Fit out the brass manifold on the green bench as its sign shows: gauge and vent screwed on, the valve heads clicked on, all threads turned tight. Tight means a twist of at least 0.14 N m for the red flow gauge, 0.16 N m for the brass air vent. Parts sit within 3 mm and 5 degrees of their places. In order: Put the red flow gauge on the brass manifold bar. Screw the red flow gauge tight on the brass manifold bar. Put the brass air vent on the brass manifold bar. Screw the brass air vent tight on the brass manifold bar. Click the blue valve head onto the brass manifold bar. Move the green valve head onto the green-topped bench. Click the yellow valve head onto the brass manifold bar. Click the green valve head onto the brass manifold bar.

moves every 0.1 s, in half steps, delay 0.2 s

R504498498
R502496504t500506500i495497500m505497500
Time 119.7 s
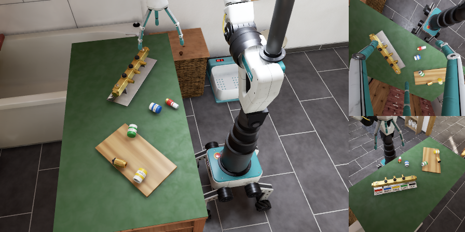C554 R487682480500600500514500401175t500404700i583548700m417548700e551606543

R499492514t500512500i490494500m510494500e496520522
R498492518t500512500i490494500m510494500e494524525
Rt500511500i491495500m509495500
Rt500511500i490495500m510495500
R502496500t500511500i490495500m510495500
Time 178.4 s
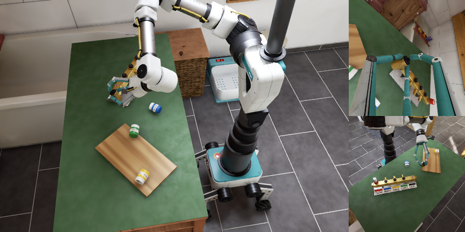C554 R438716441423554533508457590026t500479698i512507698m479512699e484637495

R503510588519500546500e496502458
R504512564516502537500e494500442
R504512538511502527500e492504444
R504508520508500517500e494506458
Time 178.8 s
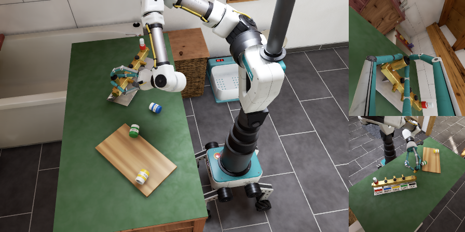C554 R437715458412529537520452585026t500479698i512507698m479512699e485634493

Re496506478
hold
R502498500500502500500
hold
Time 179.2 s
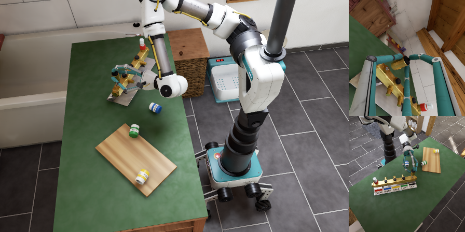C554 R437716465408512538528450582026t500479698i512507698m479512699e485635485

hold
hold
R502502498
R500506498
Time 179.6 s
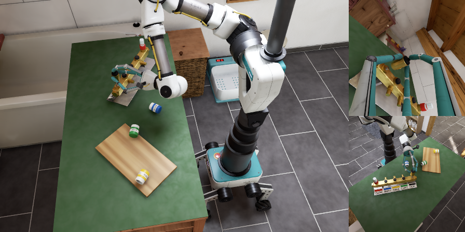C554 R437716465409512539529450582026t500479698i512507698m479512699e485635485

R498510498m525483489
R498512498
R500512498
R500512498
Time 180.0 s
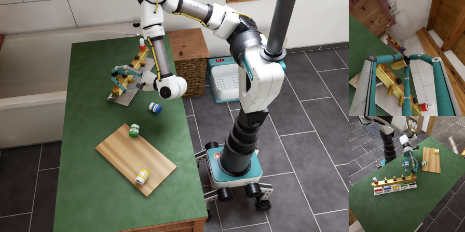C554 R436718465409512539529450582026t500479698i511507698m479512699e484636484

R502510498
R502510498
R502510498
R502512498
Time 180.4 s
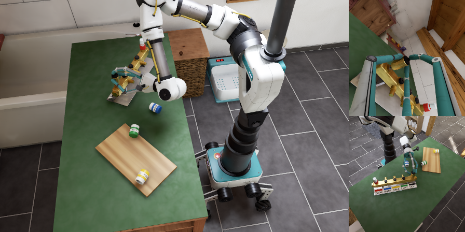C554 R436720465409512539529450582026t500479698i511507698m479512699e483638484

R504512500i480488492m526484489
R504512500
R504510498
R502510498
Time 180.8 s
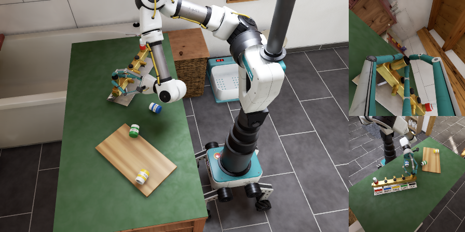C554 R436723465409512539529450582026t500479698i512507698m479512699e482640483

R502512498500500498500
R502496498500500500500
R502494500500500498500t500517495i477486490m524481489
hold
